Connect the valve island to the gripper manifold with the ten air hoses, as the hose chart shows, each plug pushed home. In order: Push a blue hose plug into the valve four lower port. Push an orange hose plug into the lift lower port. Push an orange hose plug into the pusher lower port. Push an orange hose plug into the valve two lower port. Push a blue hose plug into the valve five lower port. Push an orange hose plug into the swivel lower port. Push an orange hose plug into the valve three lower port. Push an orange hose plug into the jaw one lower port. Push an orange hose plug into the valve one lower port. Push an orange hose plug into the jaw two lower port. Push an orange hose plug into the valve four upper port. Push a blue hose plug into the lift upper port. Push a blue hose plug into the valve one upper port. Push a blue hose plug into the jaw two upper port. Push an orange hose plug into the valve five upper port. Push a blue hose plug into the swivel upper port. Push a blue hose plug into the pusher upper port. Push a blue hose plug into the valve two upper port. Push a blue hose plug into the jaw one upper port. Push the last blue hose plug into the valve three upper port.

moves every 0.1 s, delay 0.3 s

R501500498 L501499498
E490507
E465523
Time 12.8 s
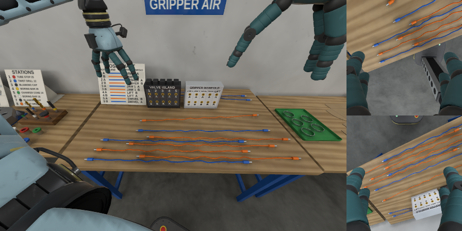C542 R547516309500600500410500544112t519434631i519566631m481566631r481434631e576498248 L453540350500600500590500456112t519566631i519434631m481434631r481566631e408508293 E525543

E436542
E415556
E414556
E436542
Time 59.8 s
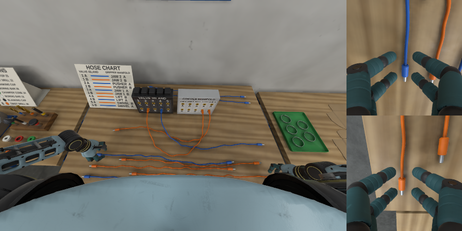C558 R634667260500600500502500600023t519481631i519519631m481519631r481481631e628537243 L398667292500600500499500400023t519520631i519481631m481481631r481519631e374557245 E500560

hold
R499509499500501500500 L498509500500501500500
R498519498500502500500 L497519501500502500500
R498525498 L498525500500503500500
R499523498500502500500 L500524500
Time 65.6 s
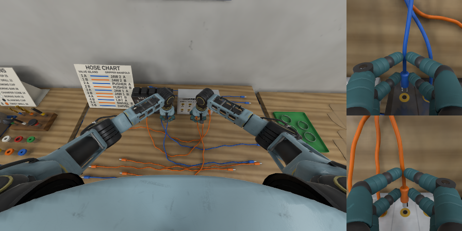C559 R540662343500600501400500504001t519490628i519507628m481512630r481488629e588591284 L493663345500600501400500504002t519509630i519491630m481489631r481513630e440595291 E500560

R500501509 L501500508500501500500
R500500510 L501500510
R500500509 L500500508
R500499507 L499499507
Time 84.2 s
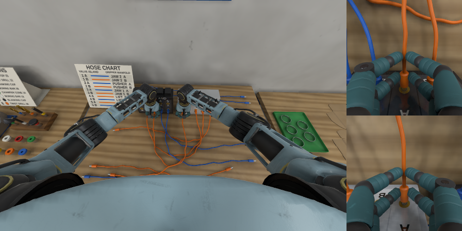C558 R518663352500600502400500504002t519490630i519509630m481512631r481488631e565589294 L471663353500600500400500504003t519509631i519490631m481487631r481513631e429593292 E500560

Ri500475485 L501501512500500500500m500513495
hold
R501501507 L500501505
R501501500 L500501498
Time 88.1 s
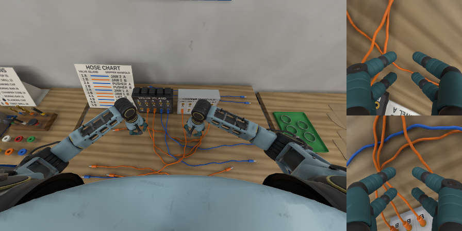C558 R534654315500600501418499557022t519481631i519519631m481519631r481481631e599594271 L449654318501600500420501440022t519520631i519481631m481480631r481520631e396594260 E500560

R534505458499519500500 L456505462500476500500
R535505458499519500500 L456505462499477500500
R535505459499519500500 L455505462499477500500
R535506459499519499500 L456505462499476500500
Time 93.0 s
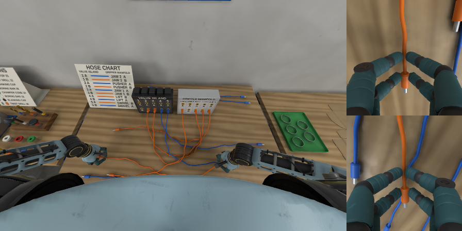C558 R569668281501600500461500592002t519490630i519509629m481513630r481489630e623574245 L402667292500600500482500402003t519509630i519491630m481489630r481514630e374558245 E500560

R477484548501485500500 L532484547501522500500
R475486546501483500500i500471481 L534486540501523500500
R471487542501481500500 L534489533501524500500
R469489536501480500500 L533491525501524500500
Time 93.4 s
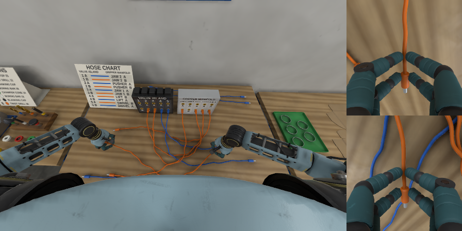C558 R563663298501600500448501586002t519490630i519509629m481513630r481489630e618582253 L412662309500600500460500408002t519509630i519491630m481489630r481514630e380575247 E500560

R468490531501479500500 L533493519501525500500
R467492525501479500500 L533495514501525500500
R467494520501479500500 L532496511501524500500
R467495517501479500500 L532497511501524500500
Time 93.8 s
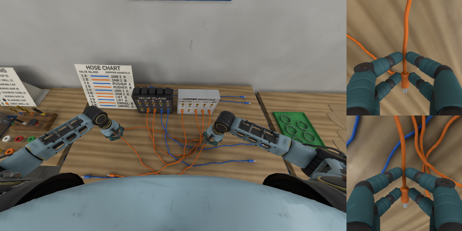C558 R555660310501600500433501574002t519490630i519509629m481513630r481489630e612587260 L421659317500600500439500421002t519509630i519491630m481489630r481514630e384583252 E500560

R468496515501479500500 L532497511501524500500
R467496515501479500500 L531497511500524500500
R468497515500479500500 L531497511500524500500
R468497516500479500500 L531497511500524500500
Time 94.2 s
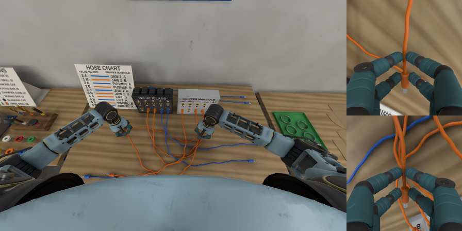C558 R543658318501600501415500553002t519490630i519509629m481513630r481489630e602592271 L433658322500600501417500444002t519509630i519491630m481489630r481514630e391589259 E500560

R471498518501479500500 L529498513501525500500
R477503525501479500500 L524501519501525500500
R485508533501479500500 L518506527501524500500
R493513541500481501500 L510512537500523500500
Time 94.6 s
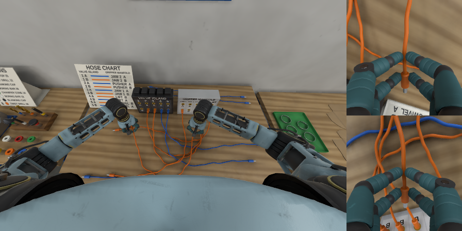C558 R533657323501600501406501534002t519490630i519509629m481513630r481489630e596594276 L442657326500600501406500465002t519509630i519491630m481489630r481514630e395592264 E500560

R499514544501484501500 L505515543500521500500
R502512540501490501500 L501513543501515500500
R503507531501494500500 L501508536501509500500
R502503518 L500503522
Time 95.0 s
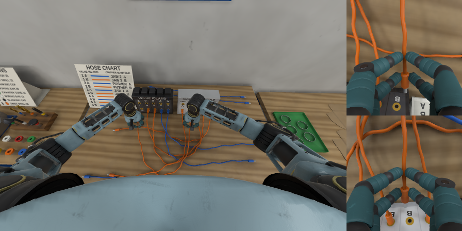C558 R529661336500600501400500509002t519490630i519509629m481513630r481489630e585593285 L448661337500600500400500495002t519509630i519491630m481489630r481514630e404594275 E500560

L500500510
hold
L500499500501500500500
hold
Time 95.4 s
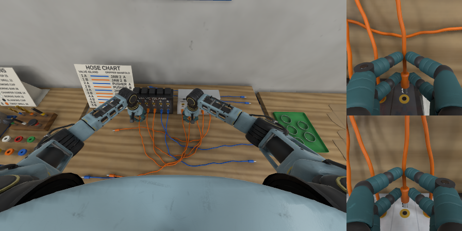C559 R529663344500600501400500504002t519490630i519509629m481513630r481489630e580592288 L448663346500600501400500503002t519509630i519491630m481489630r481514630e410593280 E500560

hold
R501500502500501500500 L501499502500501500500
R501499507 L502499506
R501499509500501500500 L502499509500502500500
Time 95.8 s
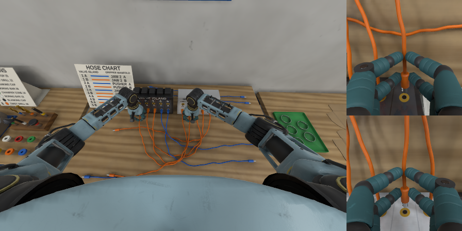C559 R529663344500600502400500504002t519490630i519509629m481513630r481489630e580592288 L448663347501600501400500503002t519509630i519491630m481489630r481514630e410593281 E500560

R501499509 L502499509
R501499508 L501499508
R501499507 L500499507
R500499506 L500499505
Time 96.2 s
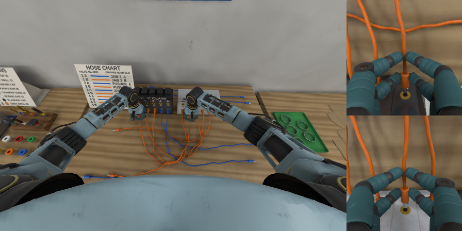C559 R529663347500600502400500505002t519490630i519509629m481513630r481489630e579591289 L448663349501600501400501505002t519509630i519491630m481489630r481514630e412593283 E500560

R500499505 L501499505
R501499504 L501499504
hold
Rm500467480
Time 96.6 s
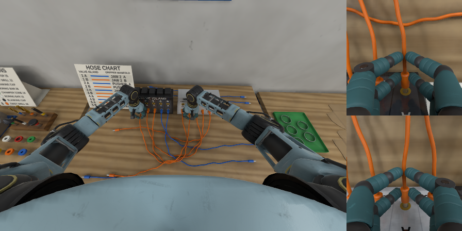C559 R529663349500600502400500505002t519490630i519508629m481513630r481489630e577590291 L448663352501600501400501505002t519509630i519491630m481489630r481514630e414593284 E500560

hold
hold
R501500504501501500500 L500499504501501500500
R501500507 L500499507501502500500
R501499512500502500500 L500499512
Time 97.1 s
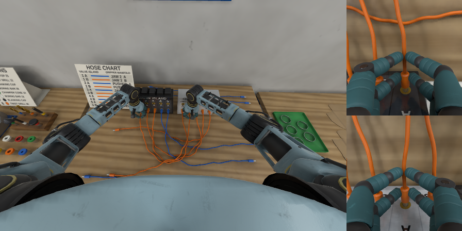C558 R530663350500600502400500505002t519490630i519508629m481513630r481489630e577590291 L449663353501600501400501505002t519509630i519491630m481489630r481514630e414593285 E500560

R501499516 L501499515
R501499516 L501499515
R501500514 L501499515
R502500511501500500500
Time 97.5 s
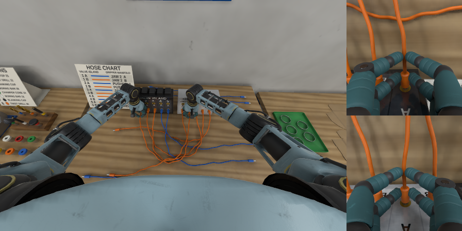C558 R530663352501600501400501506002t519490630i519508629m481513630r481489630e575590293 L448663355501600501400501507002t519509630i519491630m481489630r481514630e415592287 E500560

R502500510
R502500504 L501500503
R501500498 L501500498
R501500497 L501500497
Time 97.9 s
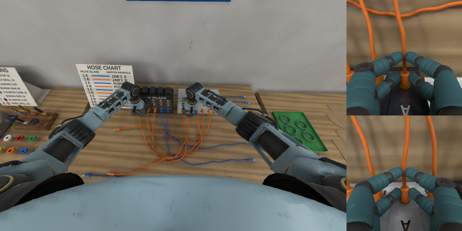C558 R530663355501600501400501506002t519490630i519508629m481513630r481489630e572589296 L448663358501600501400501507002t519509630i519491630m481489630r481514630e418592291 E500560

L501499497
hold
L501499498500501500500
hold
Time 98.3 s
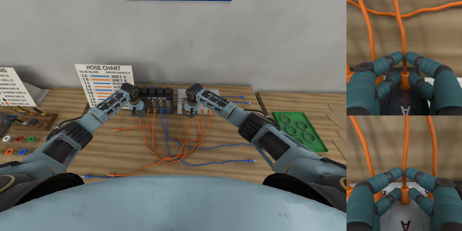C558 R530663353501600502400501506002t519490630i519508629m481513630r481489630e574590292 L448663355501600501400500507002t519509630i519491630m481489630r481514630e416592287 E500560

hold
hold
Rt499517490i500474484m500470482r500530482 Lt499487493i500521488m500522488r500477489
Rt499507496i500487493m500483492r500516492 Lt499496497i500510495m500511495r500488495
Rt500495500i500504500m500500499r500499499 Lt499506500i500496499m500497499r500500499
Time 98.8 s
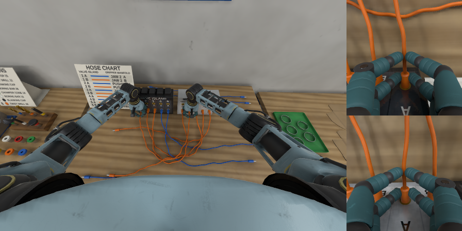C559 R530663352501600502400501506002t519490630i519508629m481513630r481489630e575590291 L448663354501600501400500508002t519509630i519491630m481489630r481514630e416592286 E500560

Rt500491502i500510502m500506501r500492501 Lt500510502i500490501m500492501r500505501
Rt500490502i500512502m500506500r500492500 Lt500510502i500488502m500491501r500505501
Rm500505501r500492501 Lt500506501i500492501
Rt500498500i500504500m500502500r500497500 Lt500501500i500497500m500497500r500502500
Ri500501500
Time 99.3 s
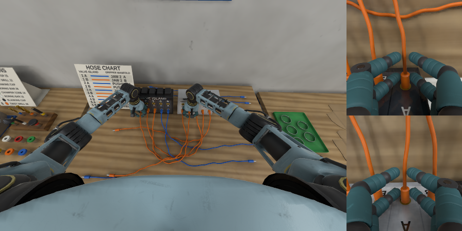C559 R530663352501600502400501506017t519482631i519516631m481518631r481483631e575590291 L448663354501600501400500508018t519518631i519484631m481483631r481518631e415592286 E500560

Rr500501500 Lm500501500
hold
R500495497 L500494497
R500488494 L500487494r500499500
R501481487500503500500 L499481487500496500500
R501478478500508500500 L498478478499491500500
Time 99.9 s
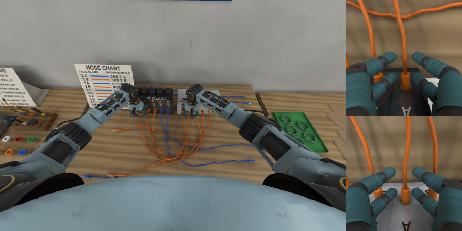C559 R530663352501600502400501506023t519480631i519520631m481519631r481481631e575590291 L448663354501600501400500508022t519519631i519481631m481481631r481520631e415592286 E500560

R502479470499513500500 L497479471499485500500
R503482464499518501500e524503488 L496482467499480500500
R508486462498521501500 L494487466499477500500
R515489463498522500500 L493490469498476500500
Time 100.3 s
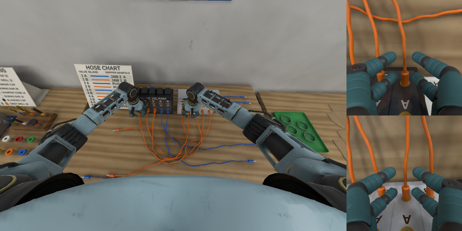C559 R530657347501600502401500511023t519480631i519520631m481519631r481481631e581590289 L448657350500600501400500502022t519519631i519481631m481481631r481519631e409592281 E500560

R526493467498523500500 L491493474498476500500
R537498472499523500500 L490496480499476500500
R546501477499523500500 L489500485499476500500
R552504480499522500500 L487502490499476500500
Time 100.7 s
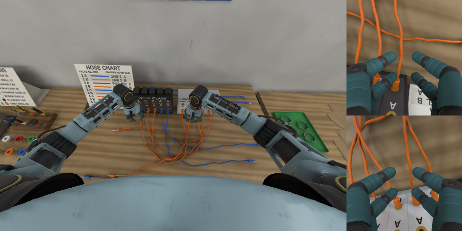C559 R531653337500600501405500531023t519480631i519520631m481519631r481481631e588591285 L446653341500600501402500480022t519519631i519481631m481481631r481519631e404592276 E500560

R555504482499522500500 L486503493500476500500
R556505483500522500500 L485504495500476500500
R557505483500522500500 L485504496500476500500
R557505483500522500500 L485505496500476500500
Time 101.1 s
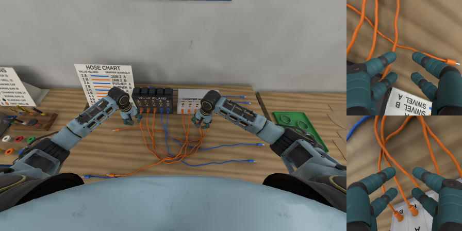C558 R547653329500600501418500557023t519480631i519520631m481519631r481481631e603590273 L442653336500600500413500451022t519519631i519481631m481481631r481519631e400593271 E500560

R557505484499522500500 L484504497500476500500
R557504484500521499500 L484505496500476500500
R557504484500521499500 L484505497500476500500
R557504484500521499500 L484505497500476500500
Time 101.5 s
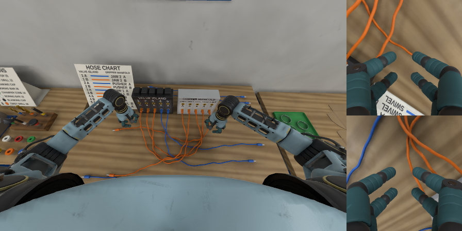C558 R565655323500600501435499576023t519480631i519520631m481519631r481481631e614584263 L437654335500600500429500429022t519519631i519481631m481481631r481519631e399594268 E500560

R557505484500522500500 L483504497500476500500
R558505484500522500500 L483504497500476500500
R558505485500522500500 L482505497500476501500
R558504485500522499500 L482505497500476501500
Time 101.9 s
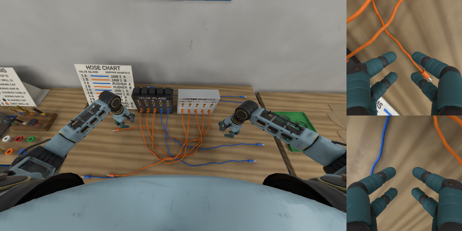C558 R584656318500600500455500589023t519480631i519520631m481519631r481481631e621575254 L431656334501600500452500413022t519519631i519481631m481481631r481519631e398594265 E500560

R558505485500521499500 L482505498500476500500
R558508484500520500500 L482504498501476500500
R556513484500518500500 L481508497500476500500
R554517485500515500500 L479514496500477501500e498500494
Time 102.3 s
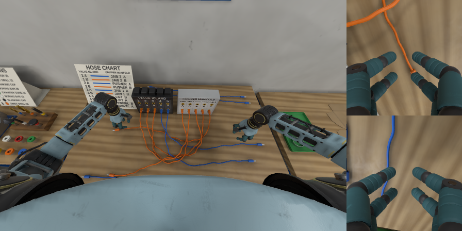C558 R603658313500600500479500598023t519480631i519520631m481519631r481481631e626566249 L426657334500600500477500403022t519519631i519481631m481481631r481519631e397595263 E500560

R547519487500511499500 L479521496500479500500
R538518489500508499500 L480525496501484500500
R526514492500505499500 L485522497501489500500
R514508494 L491514497
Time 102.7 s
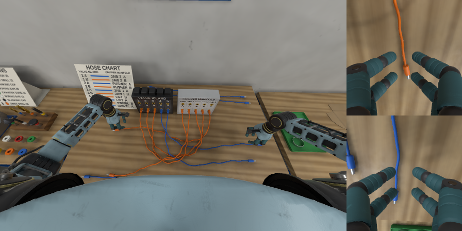C558 R622663308500600500499500600023t519480631i519520631m481519631r481481631e627563247 L419661333500600500504500400022t519519631i519481631m481481631r481519631e396595261 E500560

hold
hold
L499500499
L499500499500500500500
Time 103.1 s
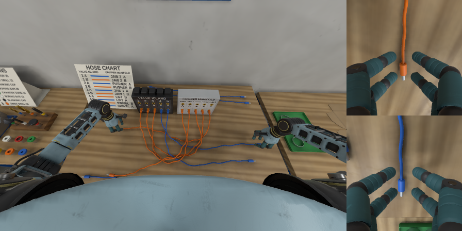C558 R630667306500600500504500600023t519480631i519520631m481519631r481481631e626564246 L415667332500600500516500401022t519519631i519481631m481481631r481519631e397596259 E500560

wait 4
R499499499
hold
hold
R501509497500501500500 L500509501500499500500
R502518495500502500500 L500518501
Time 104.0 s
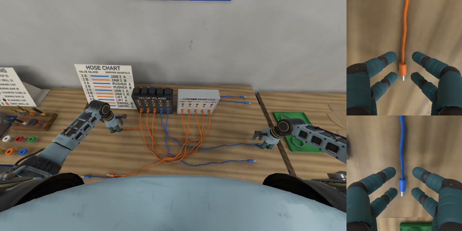C558 R630668306500600500504500600023t519480631i519520631m481519631r481481631e626564246 L415668332500600500517500401022t519519631i519481631m481481631r481519631e397596259 E500560

R502524495500502500500 L500524501500499500500
R501523497 L500523500500499500500
R500516498 L499516500
L500509499
L499503499
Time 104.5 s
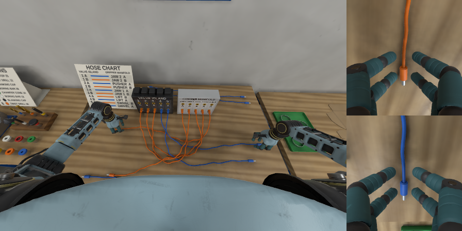C558 R631673305500600499506501600023t519480631i519520631m481519631r481481631e625569247 L415673333500600500518500402022t519519631i519481631m481481631r481519631e400598261 E500560

hold
Ri500499500 Lr500501500
Rt499500500
Rt500504500i500496500m500496500r500504500 Lt500495500i500504500m500505500r500495500
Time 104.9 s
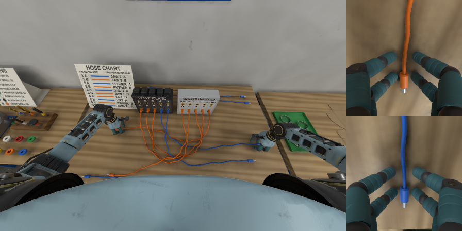C558 R631676305500600500506500600023t519481631i519520631m481519631r481481631e624571248 L415676333500600500519500402022t519519631i519481631m481481631r481518631e401599262 E500560

Lr500496500
Rt500504500i500496500m500496500r500505500 Lt500495500i500504500r500495500
Rt500504500i500496500m500496500r500505500 Lt500495500i500504500m500505500r500495500
Rt500504500i500496500m500496500r500505500 Lt500495500i500504500m500505500
Rt500504500i500495500m500495500r500505500 Li500504500m500503500r500500501
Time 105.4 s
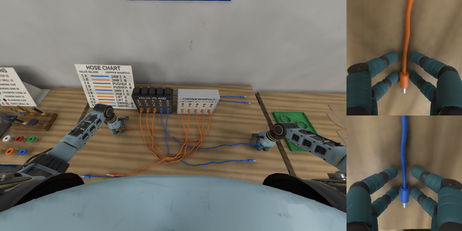C558 R631676305500600500506500600017t519484631i519518631m481516631r481484631e624571248 L415676334500600500518500402015t519515631i519484631m481484631r481515631e401598262 E500560

Rt500504500i500495500m500501500r500499500 Lt500499499i500501499m500502499r500498499
Ri500496500r500499500 Lt500491496i500513495m500516494r500484494
Rt500503499i500494498m500492497r500508497 Lt500484491i500524487m500527486r500473486
Rt500511494i500482491m500478490r500522490 Lt500481489i500528483m500532481r500468481
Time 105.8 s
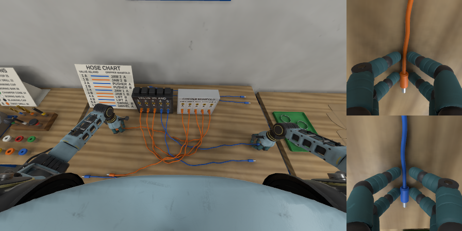C558 R631676305501600500506500600008t519489631i519513631m481515631r481486631e624571248 L415676334500600500518500402006t519510631i519488631m481485631r481514631e401598262 E500560

Rt500516491i500476486m500472485r500529485 L500502498t500482490i500527484m500531482r500470482
Rm500473486 Li500526485m500530483r500471483
R498496500t500517491i500475485m500471484r500529484 L501496498500501500500
R497488501500499500500i500474485m500470484r500529483 L503487498500502500500t500482491
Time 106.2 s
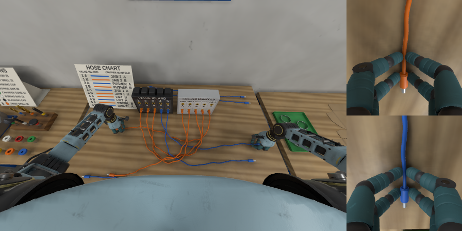C558 R631676305501600500506500600003t519491630i519510630m481513630r481488631e624571248 L415676334500600500519500402002t519509630i519491629m481487631r481511630e401598262 E500560

R491478505500496500500 L510476498500506500500i500525485
R482469510500491500500m500470483 L520467497500512500500
R473465515500486500500m500471483 L529462496500518500500t500483491i500525486m500529484r500472484
R468462519500483500500i500475485m500471484r500529484 L534460496500522500500
